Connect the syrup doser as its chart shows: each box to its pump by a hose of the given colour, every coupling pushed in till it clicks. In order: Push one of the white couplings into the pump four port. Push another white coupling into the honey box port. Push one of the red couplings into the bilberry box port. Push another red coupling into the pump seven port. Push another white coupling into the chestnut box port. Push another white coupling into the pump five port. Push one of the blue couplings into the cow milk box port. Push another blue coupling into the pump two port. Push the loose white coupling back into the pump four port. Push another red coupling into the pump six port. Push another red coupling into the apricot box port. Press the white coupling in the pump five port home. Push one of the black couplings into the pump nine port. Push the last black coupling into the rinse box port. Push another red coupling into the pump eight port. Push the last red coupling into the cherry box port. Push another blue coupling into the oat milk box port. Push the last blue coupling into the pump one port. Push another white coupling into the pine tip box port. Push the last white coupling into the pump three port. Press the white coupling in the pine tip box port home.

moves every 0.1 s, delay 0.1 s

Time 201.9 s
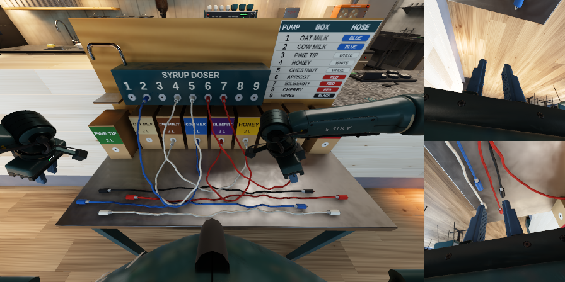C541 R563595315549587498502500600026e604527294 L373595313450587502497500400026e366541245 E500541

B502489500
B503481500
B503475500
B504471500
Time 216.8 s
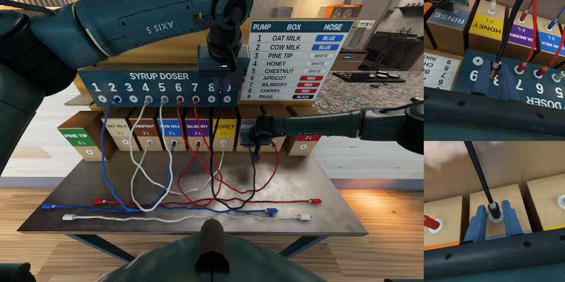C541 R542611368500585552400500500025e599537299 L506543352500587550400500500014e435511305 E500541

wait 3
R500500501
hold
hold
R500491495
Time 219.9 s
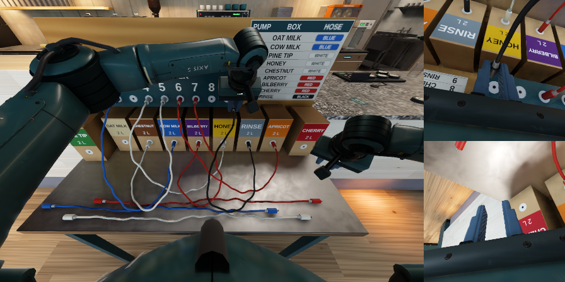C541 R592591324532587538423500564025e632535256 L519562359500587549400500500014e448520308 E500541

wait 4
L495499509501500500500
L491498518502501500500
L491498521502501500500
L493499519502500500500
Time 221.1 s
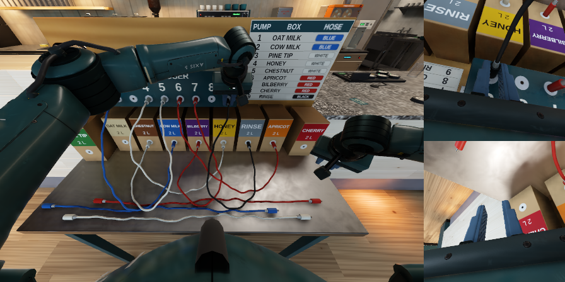C541 R592591324532587538423500564025e632535257 L515561370500586552400500501014e448522309 E500541

L499501513
L499501515
L499501513
hold
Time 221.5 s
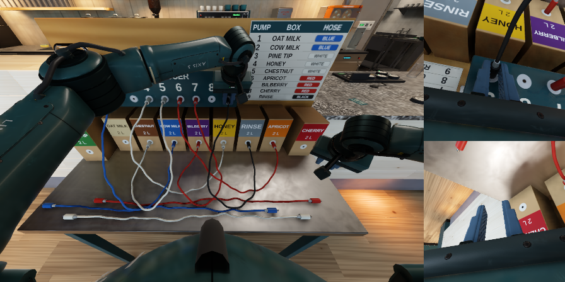C541 R592591325532587538423500564025e632535257 L515561372500586550400500501014e450522309 E500541

hold
L499501504
L499500499
L500500497
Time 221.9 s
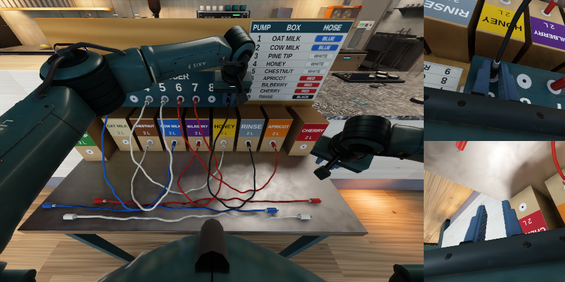C541 R592591324532587538423500564025e632535256 L515561372501586552400500501014e448522309 E500541

hold
L500500498
hold
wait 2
L500500500500500500500
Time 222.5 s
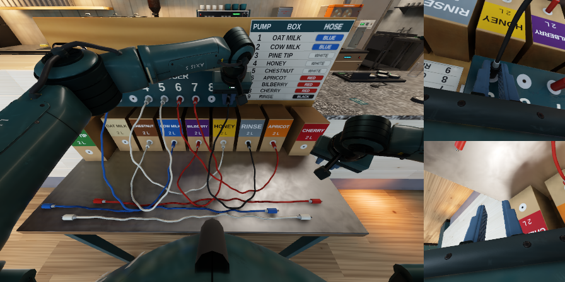C541 R592591324532587538423500564025e632535256 L515561371501585553400500501014e448522308 E500541

hold
hold
hold
L500500499500500500512
hold
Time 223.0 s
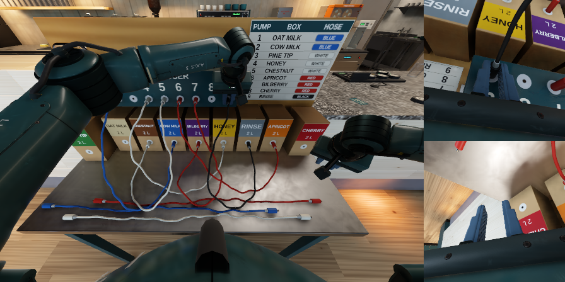C541 R592591324532587538423500564025e632535256 L515561372501585553400500501014e448522309 E500541

L499500499
hold
hold
hold
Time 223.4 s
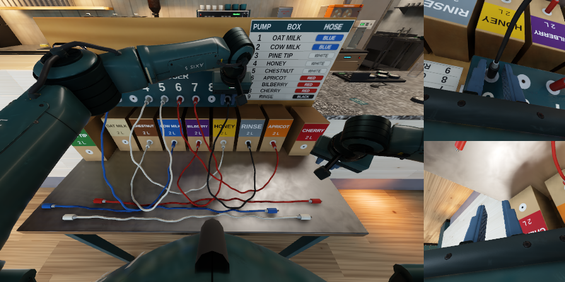C541 R592591324532587538423500564025e632535256 L515561371501585553400500501026e447522309 E500541

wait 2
R500501499500501500500 L500490495
R500502499500502500500 L499480487499499500500
R500503498500503500500 L495480476499495500500
R500503498500504500500 L491486465500492500500
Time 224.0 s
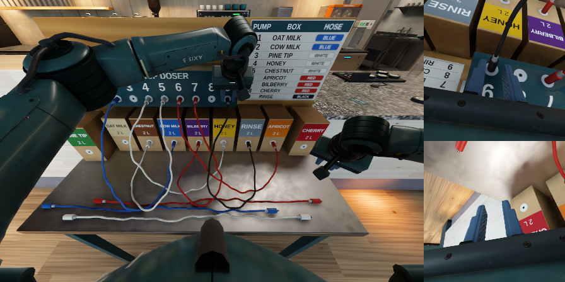C541 R592592324533587537425500567025e631535257 L514555365499585552400500498026e446518308 E500541

R500504498500504500500 L486492457500490500500
R500505497500505500500 L483497452500487500500
R500506496500506500500 L480500451499485499500
R500506496500506500500 L476502452499485499500
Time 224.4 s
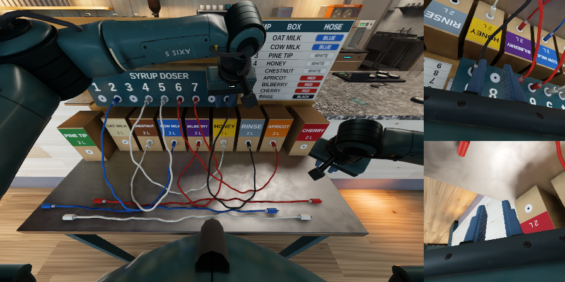C541 R592594323536587534431500572025e631535259 L507553345490585551402501480026e438513306 E500541

R500506497500506500500 L469504457499484500500e480483491
R500506497500507500500 L462506462499483500500e477475485
R500506496500507500500 L456507469499482500500e472479484
R500507495500506500500 L452508476499482500500e470483483
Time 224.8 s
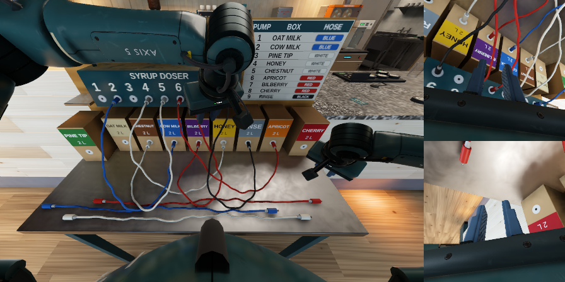C541 R592596321539587530438500579025e630535261 L490555329478585547410501456026e427505300 E500541

R500507496500506500500 L449509480498482500500e467486482
R500507496500507500500 L448510481498481500500e465494484
R500506496500507500500 L448510482499481500500e464501485
R500506496500506500500 L448510482499482500500e464499480
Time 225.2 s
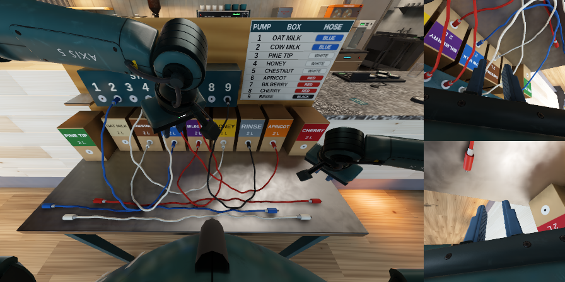C541 R592600319542587526447500585025e629535263 L468559320467586539425501433026e412502293 E500541

R500506496500506500500 L448510482499482500500e465496476
R500507496500507500500 L449509482499482500500e464502476
R500507496500507500500 L449509482499482500500e463509476
R500507496500507500500 L449510482499482500500e462515475
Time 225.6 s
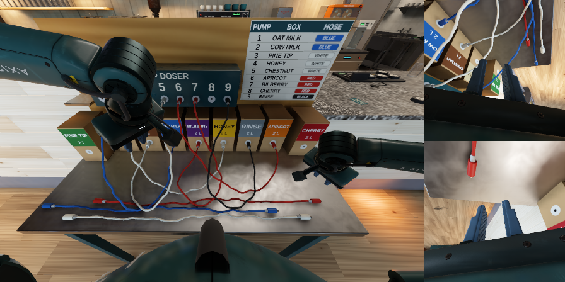C541 R592603317544587522456500590025e628536266 L446563312458586528446501416026e396503282 E500541

R500506496500506499500 L449509482500482500500e463518472
R500506496500506499500 L449510482499482500500e464521469
R500507496500507500500 L449512482499482500500e465525467
R500507496500507500500 L451516482500483500500e469529466
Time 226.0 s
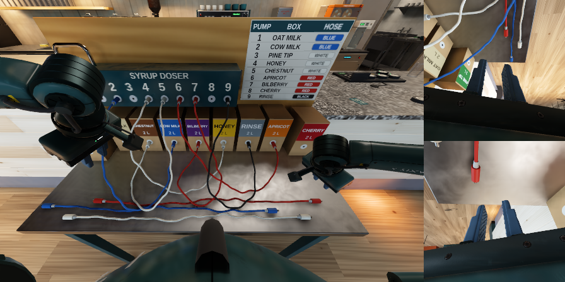C541 R592606316547587517465500594025e627536268 L424568304453587515470501405026e380513268 E500541

R500506496500506500500 L455523483500484501500
R499506496500506500500 L459531484499484501500
R499507496500507500500 L469539487499487500500
R500507496500507500500 L477545489500489500500
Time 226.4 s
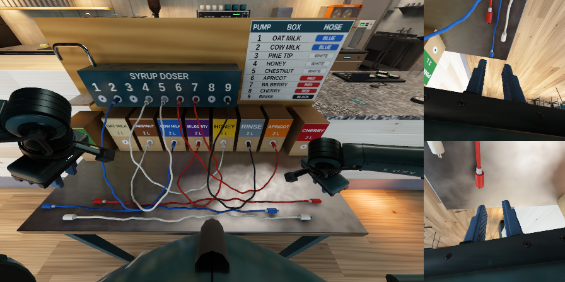C541 R592609314548587512475500597025e626537270 L407581297451587504493500400026e370527255 E500541

R500507496500507500500 L484549490500492501500
R500506496500507500500 L490551490500494501500
R500506496500506500500 L493550490500495500500e498520499
R500507496500506500500 L494547491500496500500e498520500
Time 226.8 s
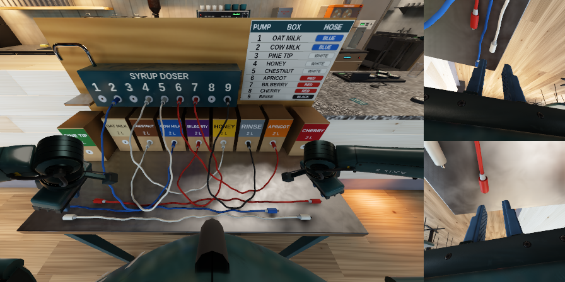C541 R592611312549587507485500599025e625539272 L402603292451587498503500400026e368536253 E500541

R500506496500506500500 L496539498500497500500
R500506496501506500500 L498529506500498500500
R500505497501505500500e500502502 L500518515e505505515
R499505497500504500500e498498504 L501510520
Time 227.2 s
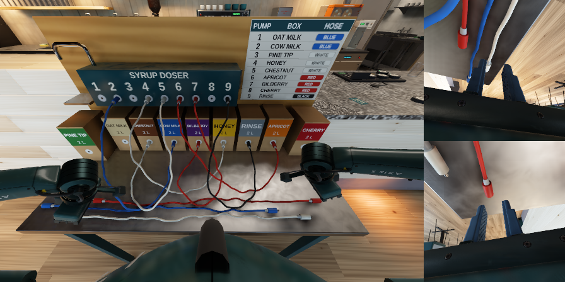C541 R592613310550587503494500600025e625539273 L400616295450587496507499400026e370539259 E500541

R499504498500504500500 L502505523
R500503498500503500500 L502502524e506501516
R500503498499502500500 L502502521e505503513
R500501499500502500500 L501501518e505500511
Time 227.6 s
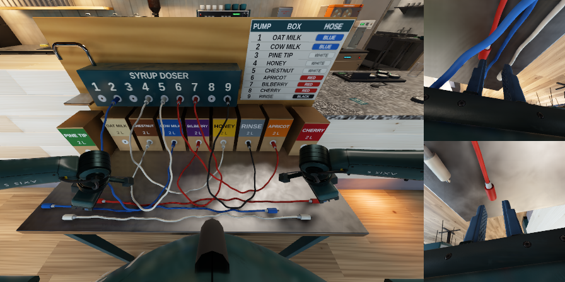C541 R592615309550587501498500600025e624540274 L401618304451587496507499400026e373540266 E500541

L501500511e504498508
hold
L500499501
hold
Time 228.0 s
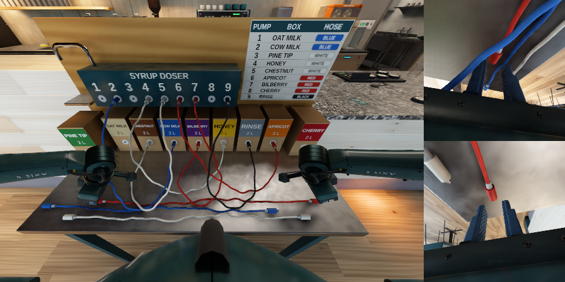C541 R592615309550587500500500600025e624540274 L401618307451587496507499400026e374540268 E500541

R500501500 L500501500
R499505499 L500502500500503500500
R498509499 L500504501500507500500
R498511500500500501500 L500506502500509500500
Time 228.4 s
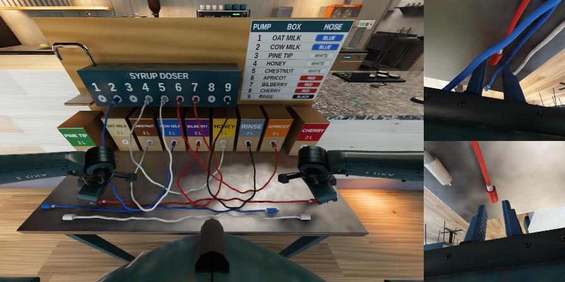C541 R591618309550587500499500600025e623541275 L401619308451587499502500400026e373540268 E500541

R498512500 L500508502500509500500
R499511499 L500508504501506500500
R500510500 L500509506
R500509500 L500510505500500500500
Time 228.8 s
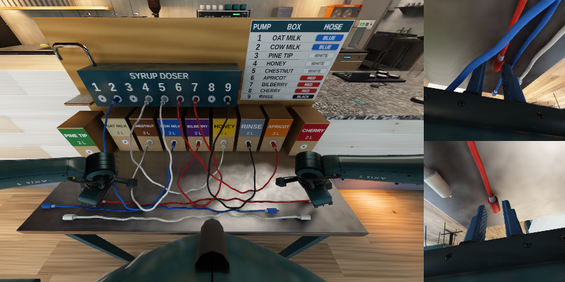C541 R591622309549587500500500600025e623543276 L401623309451587504493500400026e374541269 E500541

R500508500 L500510503
R500505500 L500506501
hold
R500502500499500500500
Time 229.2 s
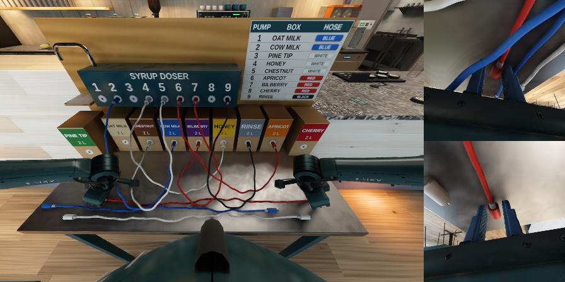C541 R591624309549587501500500600025e622543277 L401625310450587503493500400026e374542270 E500541

R500502500499500500474 L500503500500500499474
hold
hold
hold
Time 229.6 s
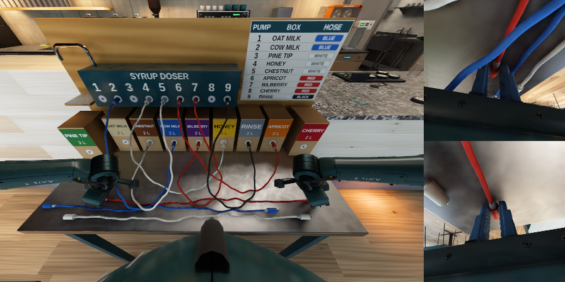C541 R591624310549587501500500600014e622543277 L401625310451587503493499400015e374542270 E500541

L500502503501500500500
hold
R500502498
hold
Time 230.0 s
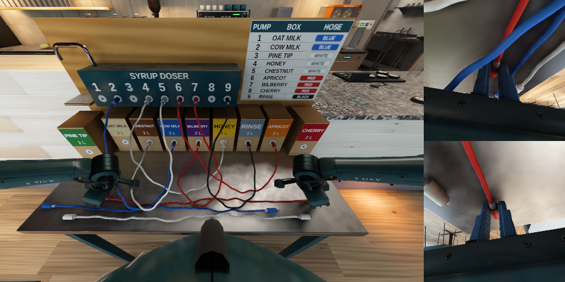C541 R591624310549587501500500600014e622543277 L401625310451587503493500400014e374542270 E500541

hold
R492492495 L492493498
R484482491 L483482494
R475471486 L475471486
R470466480 L470465479
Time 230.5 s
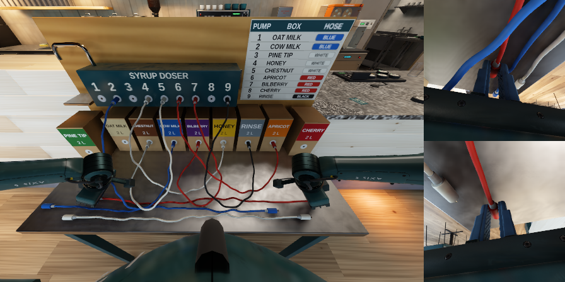C541 R586619307549587500500500600014e621541278 L397620308451587504493500400014e370540259 E500541

R469467473 L469467471
R469468469e487486516 L469472464499499501500
R471463475e481471520 L469474460
R473456485e477456519 L470473461
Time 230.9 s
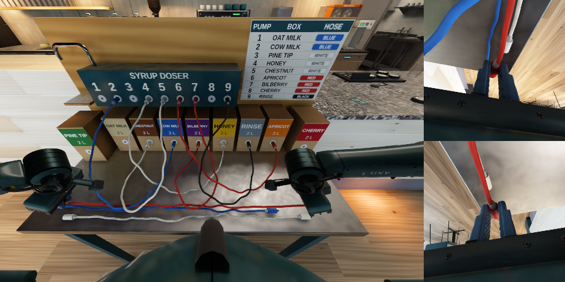C541 R572604295549587500499500600014e615533285 L384605294452587504493501400014e366544229 E500541

R475453490500500500500e475448513 L473467468499501501500e509518445
R476453492500498500500e474447505 L478461477499503501500e510514459
R478454495499493500500e478452499 L488455493499507501500e503498482
R482458498499489500500e483458492 L498454507499511500500e498486502
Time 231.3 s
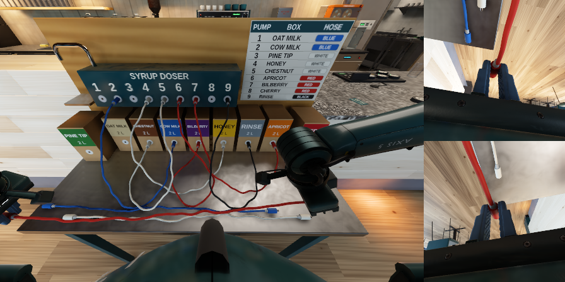C541 R561584290550587502496500600014e605512288 L373590283451587506489501401014e369549211 E500541

R488468501500489500500e488466489 L504463514500510500500e496485511
R493480502500491500500e494480491 L505475512500507500500e496489511
R497490502 L503488507500504500500
R499497501
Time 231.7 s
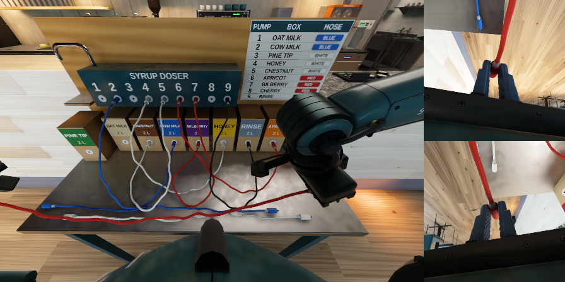C541 R557572290549587509481500598014e602502285 L374576287452587512476500403014e368544215 E500541

L500500501
L500500500
hold
hold
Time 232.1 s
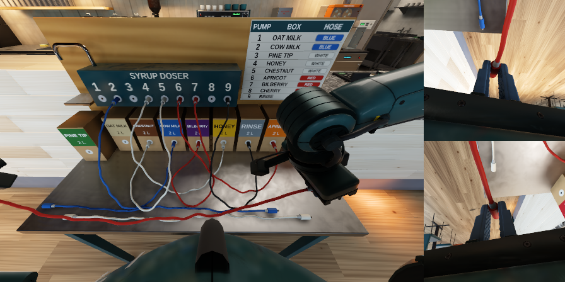C541 R557571290549587509481500598014e601502285 L374576287452587512476500403014e368544215 E500541

hold
R500501501
hold
hold
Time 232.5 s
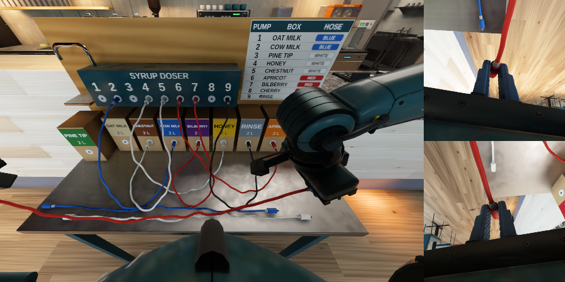C541 R557572291549587509481500598014e601502285 L374576287452587512476500403014e368544215 E500541

hold
hold
hold
hold
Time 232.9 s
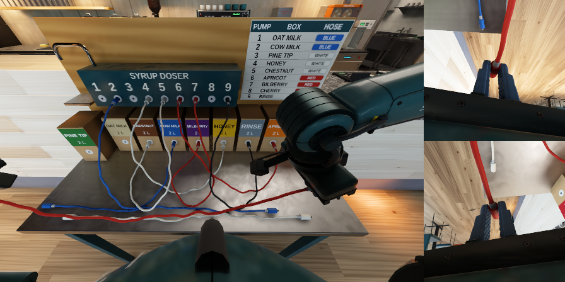C541 R557572291549587509481500598014e601502285 L374576287452587512476500403014e368544215 E500541

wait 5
R501499500500499500500 L501499501500501500500
R505496505500496500500 L506495506500504500500
R510493511500493500500e511497487 L512489512500508500500
R515491517500490500500e515495480 L519484518500512500500
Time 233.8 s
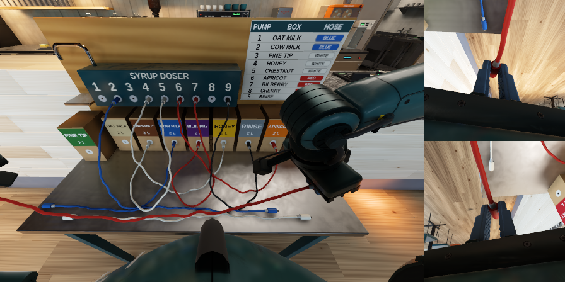C541 R559570293548587512475500597014e604502282 L377573290453587515470500405014e367544218 E500541

R518490520500487500500e521502479 L524480522500516500500
R519490520500485500500e524510480 L526480523500517500500
R521491520500484500500e525514479 L527479524500518500500
R521492519500484499500 L529480524500518500500
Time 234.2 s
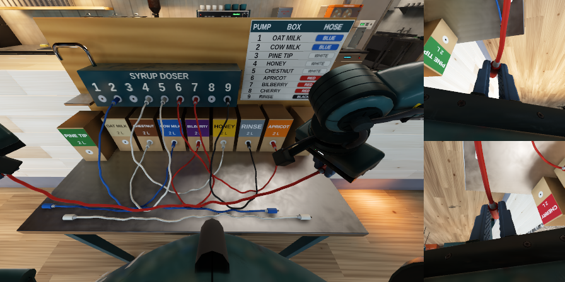C541 R567566302544587522455500589014e615505273 L388565300458587527446500416014e365541230 E500541

R520494518501484499500 L532480524500518500500
R519496517501484500500 L537481526500518500500
R519497516500484500500 L541483526500517500500
R519498516500484499500 L544485524500516500500
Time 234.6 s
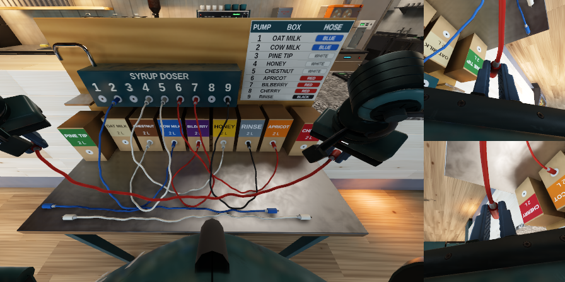C541 R576564310537587533434500575014e624514263 L404556311466587537426500433014e367535248 E500541

R518499516500484500500 L546487523500515500500
R518500516500484500500 L548490522501513500500
R517501517500484500500 L549493520500512499500e520482540
R517501517500484499500 L550495519500511499500e522477535
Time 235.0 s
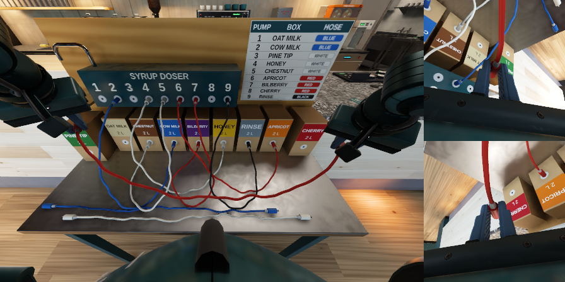C541 R583564317528587541418500557014e630524254 L425552320475587542414499450014e374528267 E500541

R517502516500484499500 L550495518501510500500e524476533
R516503516500484500500 L550496518501510500500e528475531
R516504516500484500500 L550496518500510499500e530479530
R515505516500484500500 L550496518500510499500e533485530
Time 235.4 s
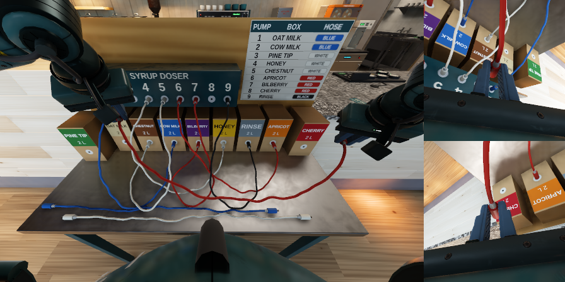C541 R590565324518587547407500536014e633531247 L447550328481587546407499463014e387518282 E500541

R515507517500483500500 L550496518500510499500e535489529
R516514519499484500500 L550496517500510500500e536491527
R515522521499485500500 L550496517501510500500e537492524
R512531521500486500500 L549496518501510500500
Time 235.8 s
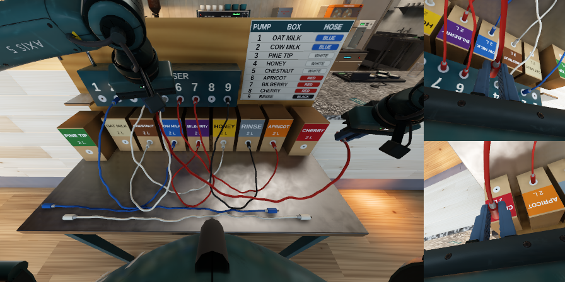C541 R597571333506587549401500512014e634535244 L469548336488587548403499477014e403513294 E500541

R510537520501489500500 L549496518500509499500
R507541518501493500500 L549497518500509499500
R503543516500495500500 L548499519501510500500
R501544515 L544507522501509500500
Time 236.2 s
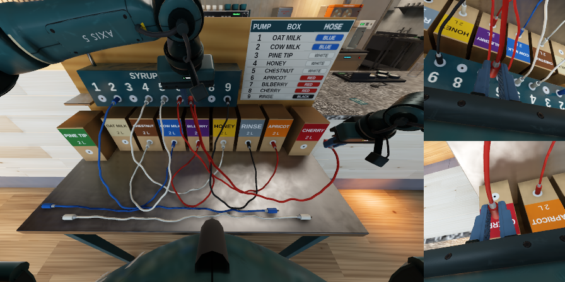C541 R601588341500587550400500500014e634536247 L490547344495587549400499491014e421511302 E500541

R500544513 L538515526500508499500
R499542512 L527525529500506499500
R498538511 L514531529501503500500
R498529508 L505528523501501500500
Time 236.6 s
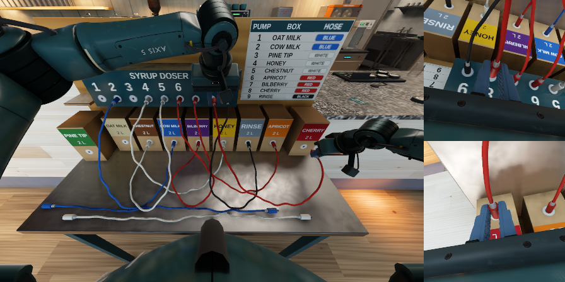C541 R601606347500587550400500499014e632536255 L503556356500587550400500500014e432517307 E500541

R499519505e497506511 L500520516
R499510502e499508505 L499510508
Re500502500
hold
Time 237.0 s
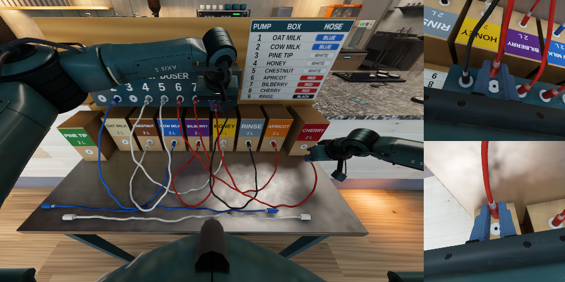C541 R601612348500587550400500500014e631538258 L504562360500587550400500500014e433520308 E500541

hold
L499500500
hold
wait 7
R504498510 L497499505
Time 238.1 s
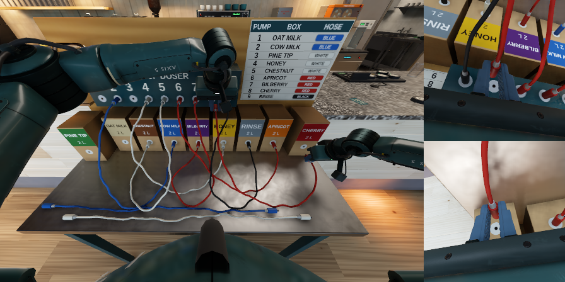C541 R600612349500587550400500500014e631538258 L503562360500587550400500500014e433520308 E500541

R507497519501500500500 L495498511501500500500
R506497521 L493499515
R504498518 L493499515501500500500
R502499515 L495498513
